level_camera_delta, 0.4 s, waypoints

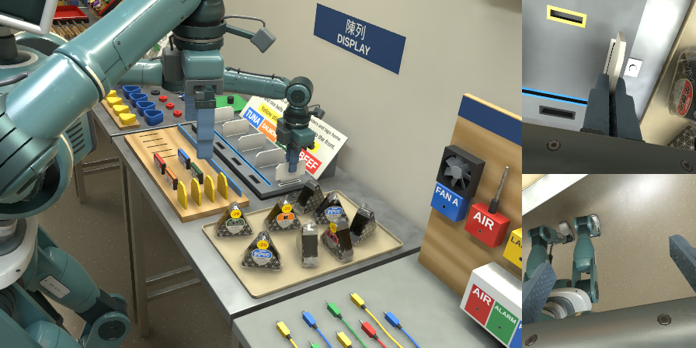R -68 312 652, 0 100 0, 25 0 -97, 110. L 122 653 1175, 0 100 0, 49 0 -87, 3. Base. Camera 725, 3 50 86, 100 -7 0

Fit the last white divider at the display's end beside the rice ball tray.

R500500500 L500517500500500500497
